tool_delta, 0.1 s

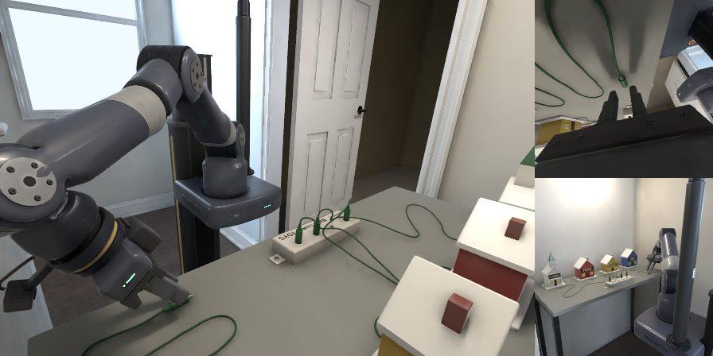R -122 270 305, 44 79 42, -69 0 72, 23. Base. Camera 309, 1 33 94, 100 -3 0

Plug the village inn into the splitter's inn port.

R502501502 B500500500
